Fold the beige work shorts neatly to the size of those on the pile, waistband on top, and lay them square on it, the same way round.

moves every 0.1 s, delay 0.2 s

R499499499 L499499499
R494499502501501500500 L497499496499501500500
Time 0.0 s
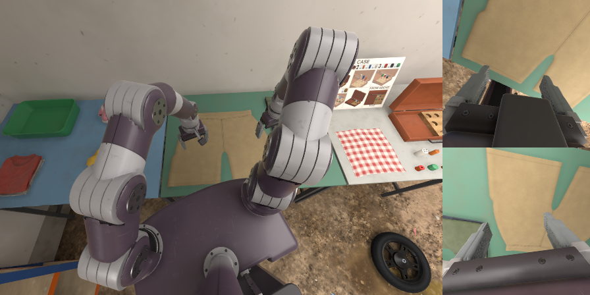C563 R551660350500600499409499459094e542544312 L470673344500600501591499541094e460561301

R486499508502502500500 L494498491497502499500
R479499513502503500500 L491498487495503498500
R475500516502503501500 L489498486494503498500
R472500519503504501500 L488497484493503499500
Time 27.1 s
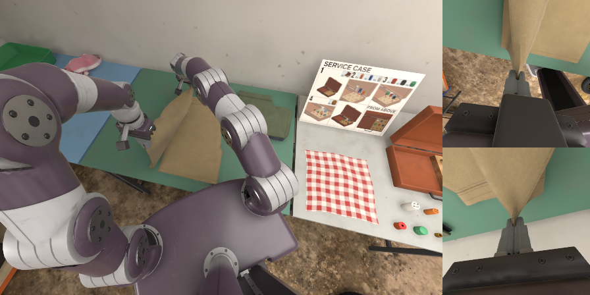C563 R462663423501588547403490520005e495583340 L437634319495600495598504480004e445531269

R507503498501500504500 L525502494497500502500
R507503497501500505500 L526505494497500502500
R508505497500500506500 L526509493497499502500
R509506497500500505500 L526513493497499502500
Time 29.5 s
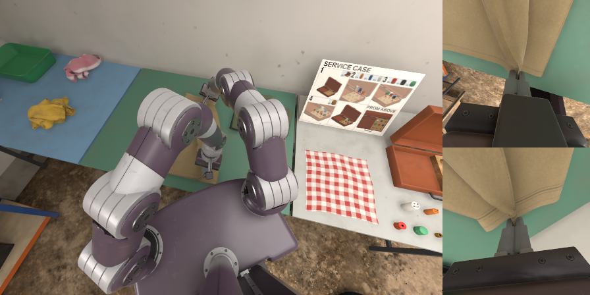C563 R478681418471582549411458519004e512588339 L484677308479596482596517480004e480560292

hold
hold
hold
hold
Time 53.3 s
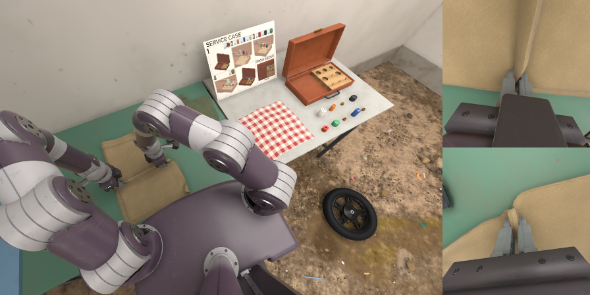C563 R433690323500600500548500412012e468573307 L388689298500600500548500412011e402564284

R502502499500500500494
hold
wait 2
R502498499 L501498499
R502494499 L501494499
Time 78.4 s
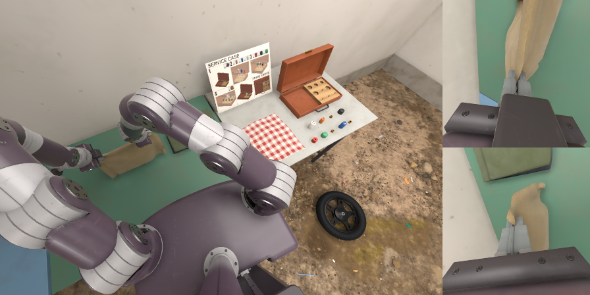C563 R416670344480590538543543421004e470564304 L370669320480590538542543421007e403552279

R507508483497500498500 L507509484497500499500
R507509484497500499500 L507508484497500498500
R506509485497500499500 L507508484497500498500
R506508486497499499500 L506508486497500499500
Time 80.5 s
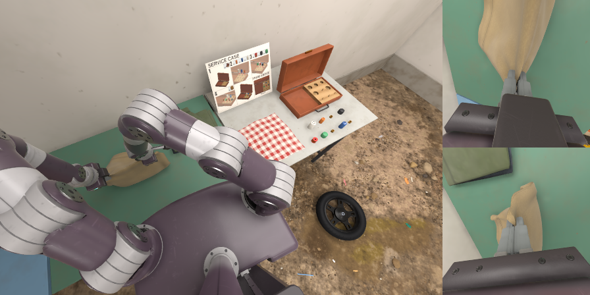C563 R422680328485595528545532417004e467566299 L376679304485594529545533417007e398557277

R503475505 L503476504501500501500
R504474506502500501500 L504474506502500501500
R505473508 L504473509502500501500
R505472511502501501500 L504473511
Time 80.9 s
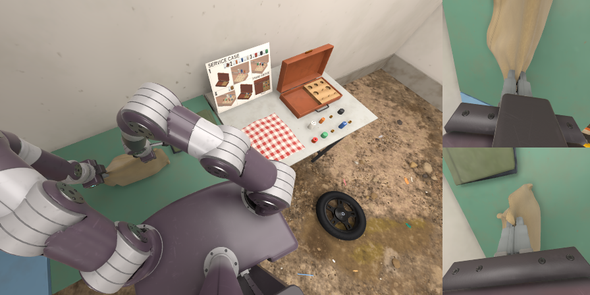C563 R422672330484594530545534417004e471559299 L377671306484594530544534417007e403549275

R506474514502501501500 L505475513502500501500
R507478516502500501500 L507478515503500502500
R508479520503500501500 L509479520504500502500
R511479524505500502500 L511480524504500502500
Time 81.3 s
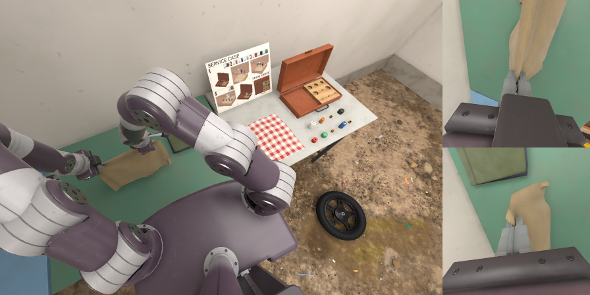C563 R424660337482593533544537418004e477553300 L378659313482592533543538418007e410542273

R514480529505500502500 L513481528504500502500
R515481533505500502500 L515481532505500502500
R516483536505500502500 L516483535505500502500
R516485537505501503500 L516485537505500502500
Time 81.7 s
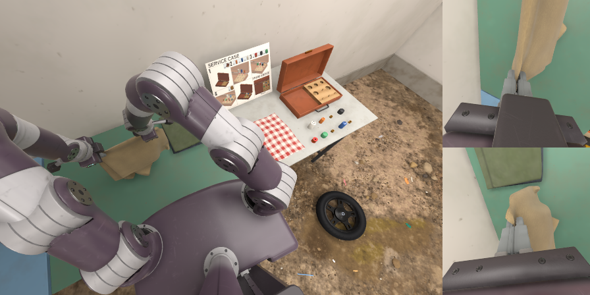C563 R428652348480590538543543421004e483548304 L383651324479590538542543420007e418539275

R515488538506500503500 L514488538505500503500
R513491537506500502500e505499508 L512491537505500503500e512510509
R510494535505501502500e504502516 L510495535506500503500e513519503
R508497532505500502500e501502510 L508498531506500502500e512525500
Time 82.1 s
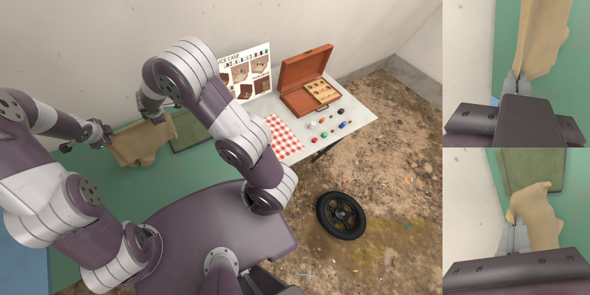C563 R434647364476586544541551424004e488547310 L388646340476587544541550424007e424540279

R505497532506500503500e502508515 L506498530506501502500e509526501
R503499533506500503500e501506508 L504499531506501503500e506526505
R502500532506500503500e501512516 L501501532505500503500e503525509
R500500532506500503500e499514516 L499502531505500503500e502524511
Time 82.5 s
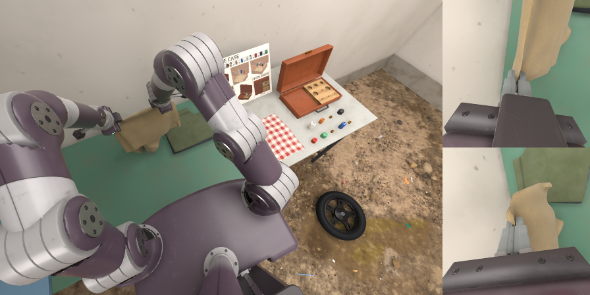C563 R436647379473582550539557428004e489551317 L391646355473582551539557428007e428552280

R499501529505500502500e498515515 L499503528505500503500e500523511
R498502526504501502500e499515514 L498503525505500502500
R498502523504501502500e497515512 L497503521504500502500
R498502520504500502500e499514512 L497504518504500502500
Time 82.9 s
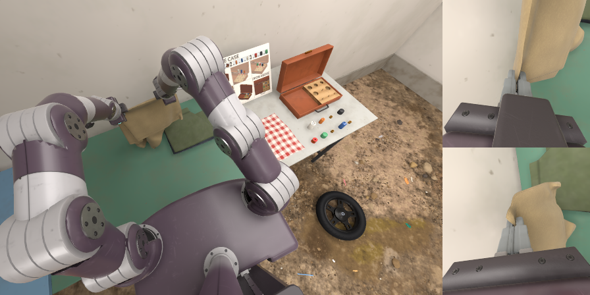C563 R436649392470578556537563432004e489557323 L391648368470578556536563432007e428561285

R498506512503500502500e497513509 L499507511
R499510503e497512505 L500511502
R500512498 L499513498
R501514496 L499514496
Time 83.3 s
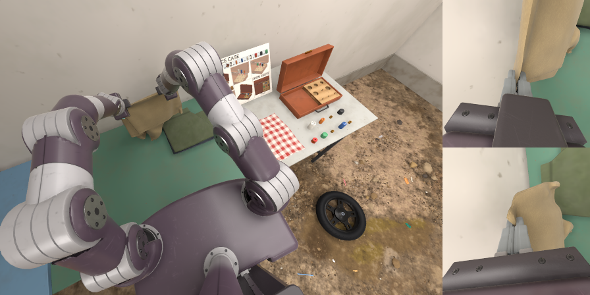C563 R435652399469575559535566434004e488561326 L390651375469575559535566434007e428567288

R501513496 L500513496
R501512496 L501512496
R501508495500500500500 L501508494
R502504494499500499500 L501504493499500500500
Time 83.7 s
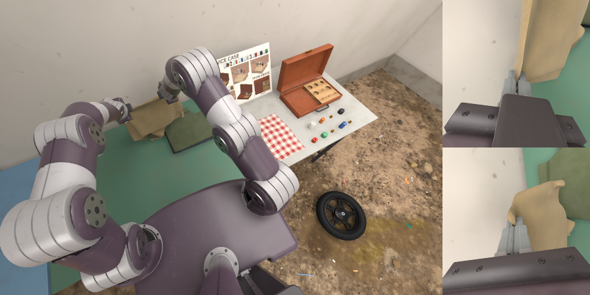C563 R435658398469575559535566434004e486564328 L390657374469575559535567434007e428573288

R502502490498500499500 L501501490498500499500
R501501486498500499500 L501501486497500499500
R501501482497500498500 L500500482497500499500
R501501479497500498500 L500500479497500499500
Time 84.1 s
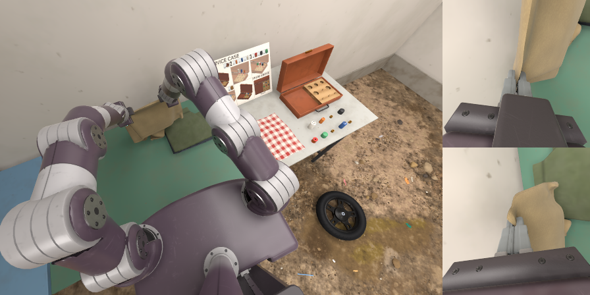C563 R435660395470577557536564433004e485564327 L390659371470576557536565433007e428571286

R500501476497500499500 L499500476497500498500
R500501474497500499500 L499500474497500498500
R499501472497500498500 L499500473497500499500
R500502471496500498500 L499500472496499499500
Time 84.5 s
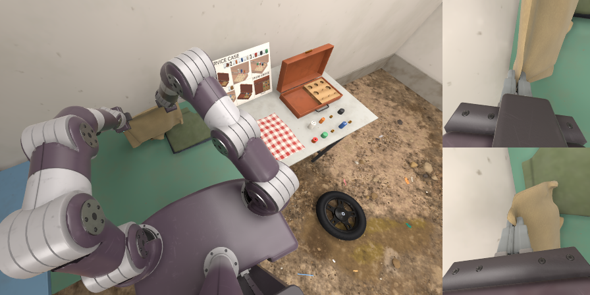C563 R435660386472580553538560430004e484560323 L389659362472580554538561430007e426565283

R500501472496500498500 L499500472496500498500
R500501474497500498500 L499501474496500498500
R500502475497500499500 L500501476496500498500
R500502477496500499500 L500501477497500499500
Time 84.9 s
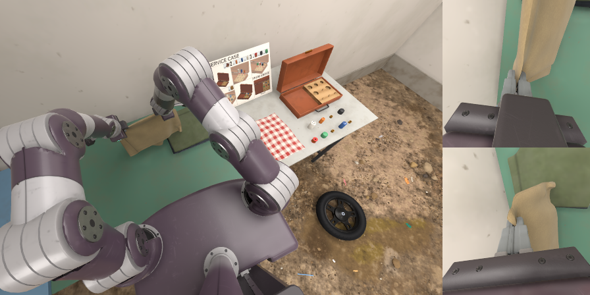C563 R434661374474583549540556427004e482557317 L389660350474583549539556427007e425559280

R500501478496500498500 L500501477497500499500
R501502478497500498500 L500500478497500498500
R500502478497500498500 L500501479496500498500
R500502479496500499500 L499501480496499499500
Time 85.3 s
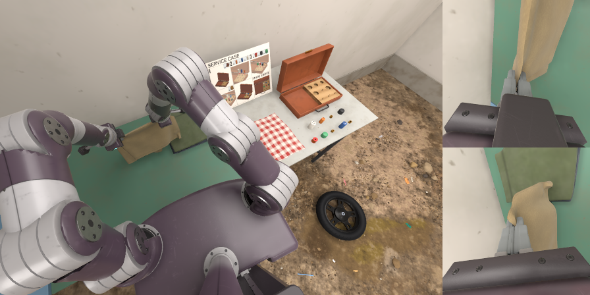C563 R433662363477586545541550424004e481555313 L388661339477586545541551424007e423554278

R501502481497500499500 L500501481497500499500
R501501481497500499500 L501501481497500499500
R501501482497500498500 L500500482497500499500
R501502483497499498500 L500500483498500499500
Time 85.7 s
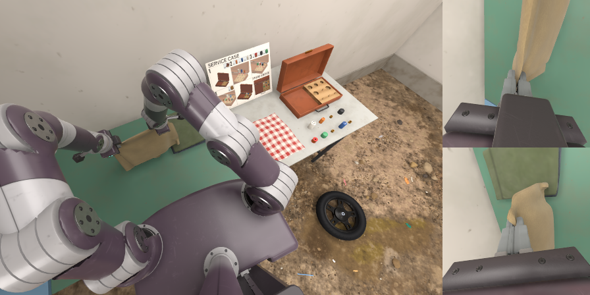C563 R433663356478588541542547422004e480554310 L388662332479589541542546422007e421551277

R500502484497499499500 L500501484498500499500
R500501485498500499500 L501501485497500499500
R501501487498500499500 L501500487
R501500489 L500500489498500499500
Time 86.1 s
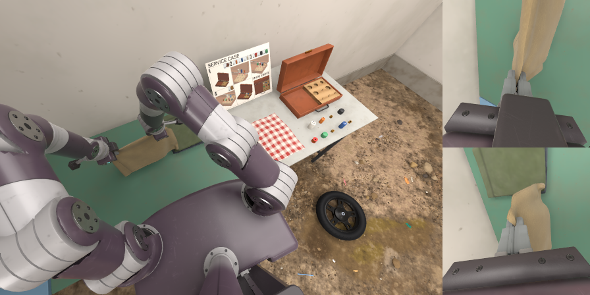C563 R433663349480591537543542420004e479553307 L387663325480590538542543420007e419549275

R502500493499500500500 L501499493
R502500497
hold
hold
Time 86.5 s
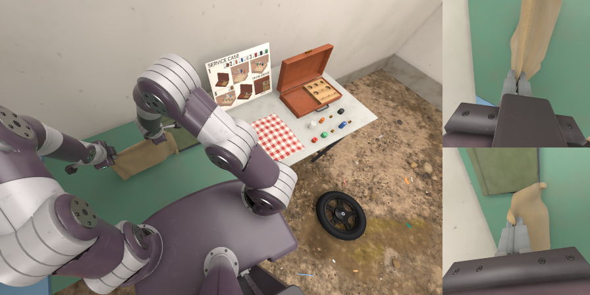C563 R433664345481591536544541420004e479553306 L387663321481591536543540419007e418548275

hold
hold
hold
hold
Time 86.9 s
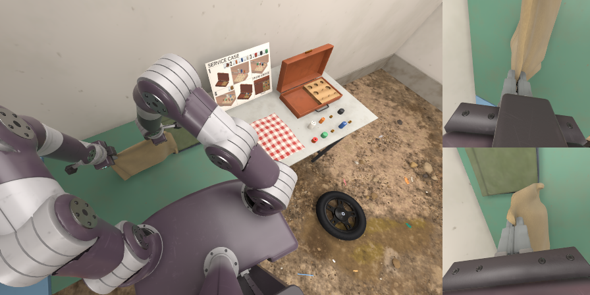C563 R433664345481591536544541420004e478553306 L387663321481591536543540419007e418548275

L502499499
hold
hold
hold
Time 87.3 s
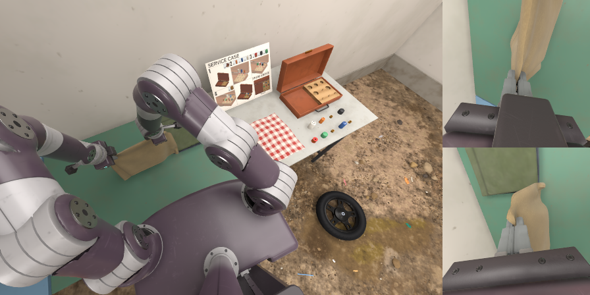C563 R433664345481591536544541420004e479553306 L387663321481591536543540419007e418548275

hold
hold
hold
hold
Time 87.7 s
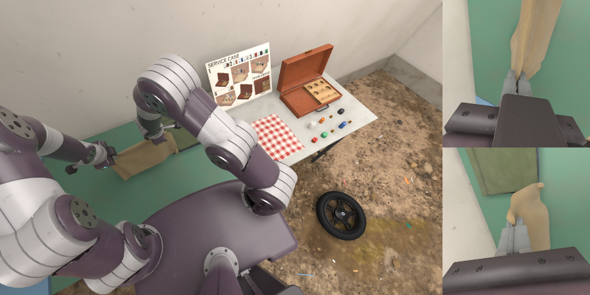C563 R433664345481591536544541420004e479553306 L387663321481591536543540419007e418548275

R502499493499500500500 L502498493499500500500
R503498487497500499500 L502498487498500499500
R503498483497500498500 L503498483497500499500
R503499481496500498500 L503498481496500498500
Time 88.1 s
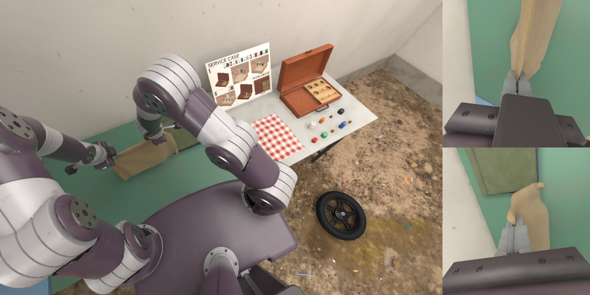C563 R433664343482592534544539419004e479552304 L387663318482592535543539419007e417547274

R504500479496500498500 L503498479496500498500
R504500477495500498500 L503500478496499498500
R504500476495500498500 L504500477496500498500
R504500476495500498500 L504499476495500498500
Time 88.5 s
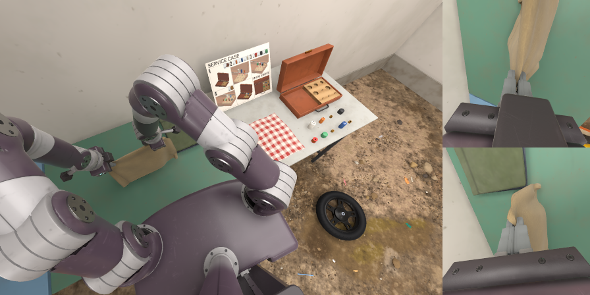C563 R434664334485594529545533417004e479551301 L388663310485594529545533417007e416544273

R504501477495500497500 L503500476495500498500
R503502477496500497500 L503502477496500498500
R503502479496500498500 L504502479496500498500
R503502480496500499500 L504502481496500499500
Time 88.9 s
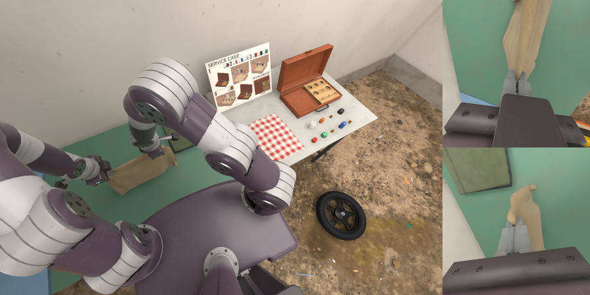C563 R434664325488596524546526415004e478550297 L389663301488596524545527415007e413542270

R503502483497500499500 L503502484497500499500
R503502487498500499500 L503502487498500499500
R500504496 L500504495
R496506504 L496505504
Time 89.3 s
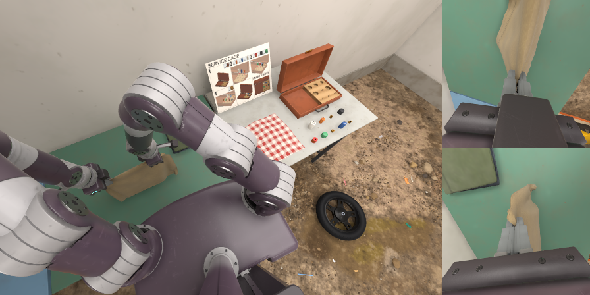C563 R435665317490598519546522414004e477549295 L390664293490598519546522414007e411541269

R494507509 L494506509
R493507511 L493508510
R493508511501500501500 L492508511501500501500
R492509511 L493509511
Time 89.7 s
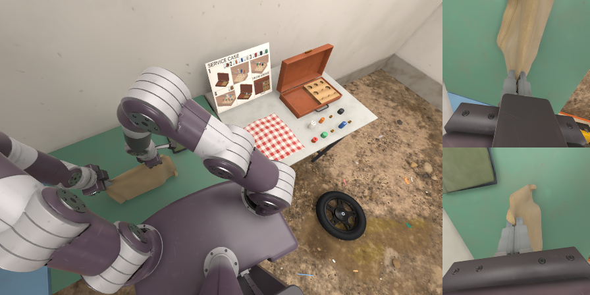C563 R433668320491598519546521414004e474553297 L387667295490598518546521414007e408545272

R492510512501500501500 L492509512502500501500
R492511514502500501500 L491510514
R491511515502500501500 L491511515502500501500
R490512516502500501500 L490512515502500502500
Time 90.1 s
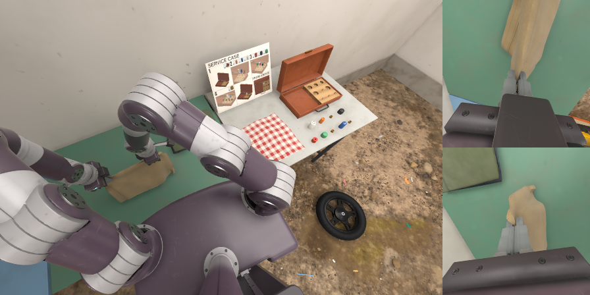C563 R429673325490597520546522414004e471559300 L383672301490597520546523414007e405550276

R490513516503500502500 L490512515502500502500
R491513516503500502500 L491512516502500501500
R491513516502500501500 L490513516502500501500
R490514517502500501500 L490514517503500502500
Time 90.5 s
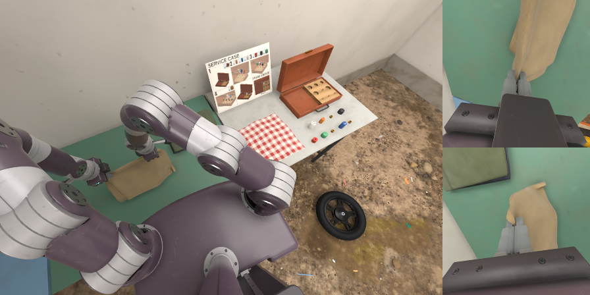C563 R424679332488597523546526415004e468567304 L378678308488597523545526415007e402557280

R490515517503500502500 L490514517503500502500
R491515516503500502500 L491514516503500501500
R491515516503500502500 L491515516503500501500
R491515516503500502500 L491515516502500502500
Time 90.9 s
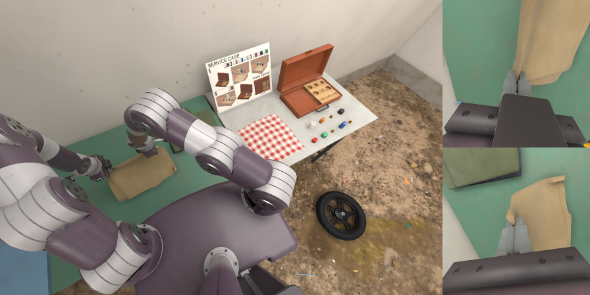C563 R418688340487596526545530416004e465576308 L373687316486595527545530416007e399566284

R492516515503500502500 L492515515502500502500
R492516515503500502500 L492515515503500502500
R492515514 L492515514503500502500
R492515513502500502500 L492515513503500501500
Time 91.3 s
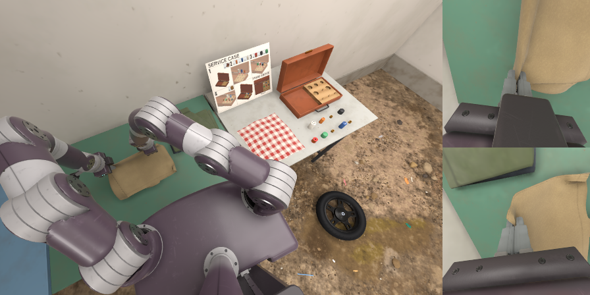C563 R414695347485594530544534417004e463586311 L368694323484594530544534417007e397575287

R493514513503500502500 L492514513503499501500
R493514512503500502500 L493514512502500502500
R494513511503500502500 L494513511502500502500
R495513510 L494513510503500502500
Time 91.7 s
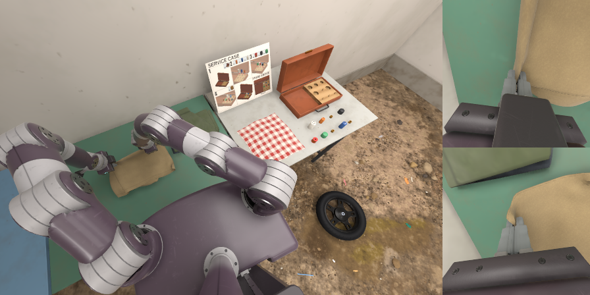C563 R411702352483593532544537418004e462597313 L365701328483593533544537418007e395584290

R495512509502500501500 L495512509
R495511508503499501500 L496511508502500501500
R496510507 L496509507502500501500
R497508506502500502500 L497507506502500501500
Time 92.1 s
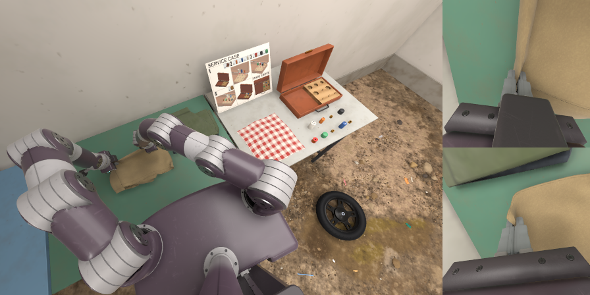C563 R407709357482592536544540420004e462606314 L362708333481592535543540419007e394592291

R499504503 L498503503502500501500
L500500501
hold
hold
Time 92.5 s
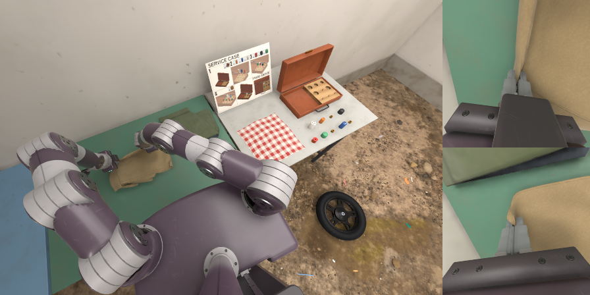C563 R406711359480591537543542420004e463611314 L361710335481591537543542420007e394595291

hold
hold
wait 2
R502496500500500500521
R503493500500500500540
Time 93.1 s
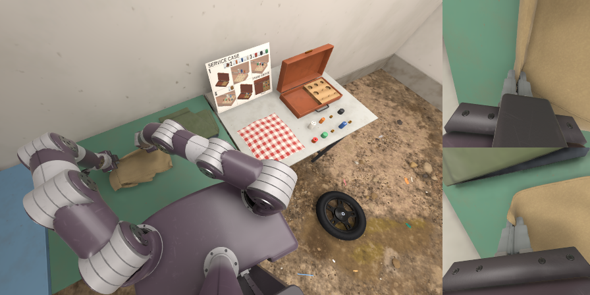C563 R406711359480591537543542420004e463611314 L361710335481591537543542420007e394595292

R503495500500500500529
hold
hold
R502497499
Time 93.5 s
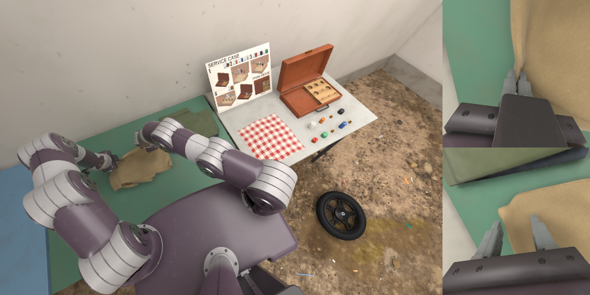C563 R407710359480591537543542420050e463609314 L361710335481591537543542420007e394595292

R504490499
R507482499
R510477498
R512476497499500499500
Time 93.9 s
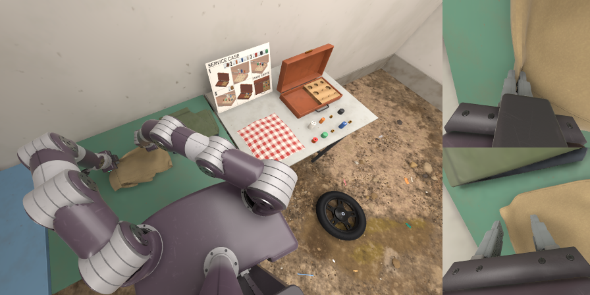C563 R408705359480591537543542420050e463603314 L361710335481591537543542420007e394595292

R515477497498500499500
R517479497498500499500
R521482497497500498500
R524483495496500498500
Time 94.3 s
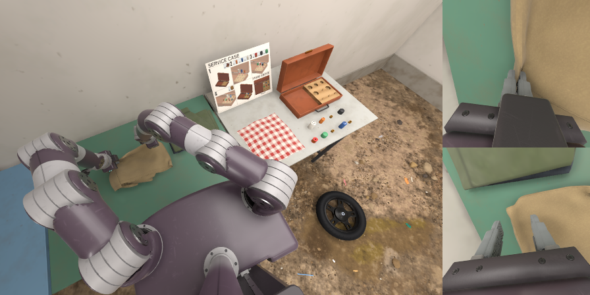C563 R413696358481592535544540419050e465590315 L361710335481591537543542420007e394595292

R526484494496500497500
R529485494495501497500
R532486493495501497500
R534487492495500497500
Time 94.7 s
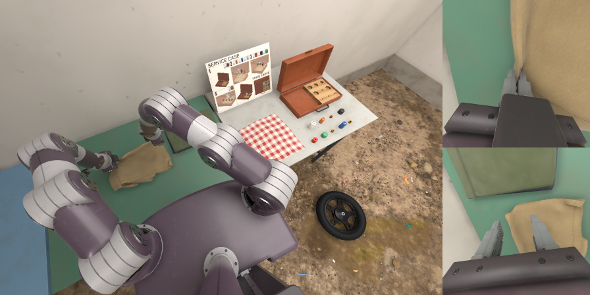C563 R426688356485595529545532417050e469578317 L361710335481591537543542420007e394595292

R535489492495500497500
R537490491495500497500
R538492491496500497500
R537494492496500498500
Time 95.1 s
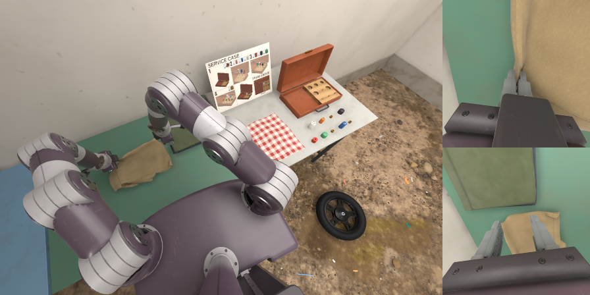C563 R439684353488597523546526415050e476568319 L360710335481591537543542420007e394595292

R535496492496500498500
R534497492496500498500
R531498492497500498500
R526500493498500498500
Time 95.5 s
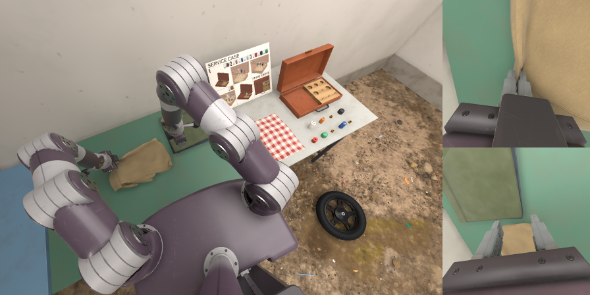C563 R455682350490598517547519414050e482561321 L360710335481591537543542420007e394595292

R515500496
hold
R502500498 L501499499
R502500499
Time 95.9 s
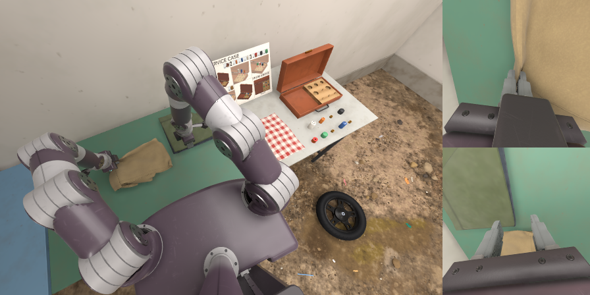C563 R460682349492598516547518413050e485560322 L360710335481591537543542420007e393595292

hold
hold
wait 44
L503490498502497500500
L505480497503494498500
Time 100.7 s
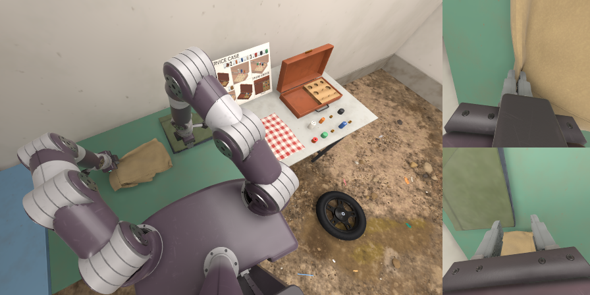C563 R460682349492598516547517413050e485560322 L360710335481591537543542420007e394595291

L506475496503492497500
L506475495503491497500
L507474495504491497500
L508473494504491497500
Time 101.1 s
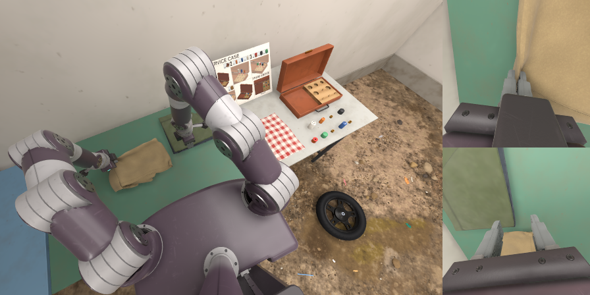C563 R460682349492598515547517413050e485560322 L362701333479590539553544427007e396586289

L508473493504489496500
L509475493504488495500
L510476492503488495500
L511477491502488494500
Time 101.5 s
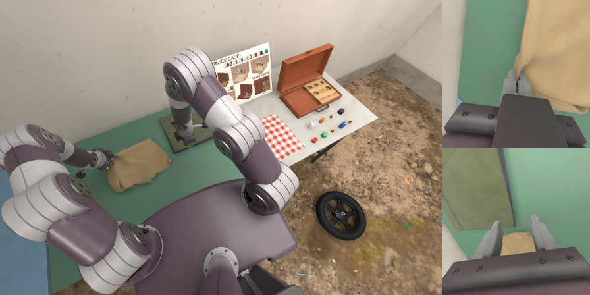C563 R460682349492598515547517413050e485560322 L365690331478588541566545440007e399575286

L512477490502487493500
L513478490502486494500
L513478489502486494500
L513479488502486493500
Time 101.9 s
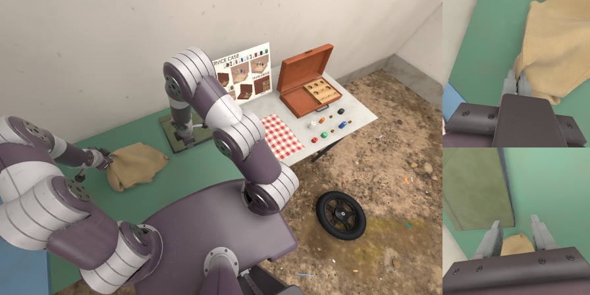C563 R460682349492598515547517413050e485560322 L369681327478589540579540453007e403565283

L513480489503486492500
L513481489503485492500
L513482489502485493500
L512483490502485493500
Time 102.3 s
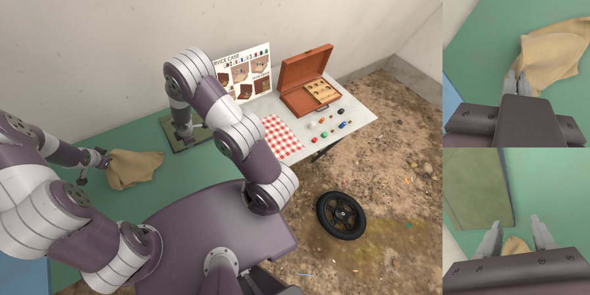C563 R460682349492598515547517413050e485560322 L374673322479590539590533473007e406556280

L511484491502485493500
L511485491502485493500
L510486492502485494500
L510487492502485494500
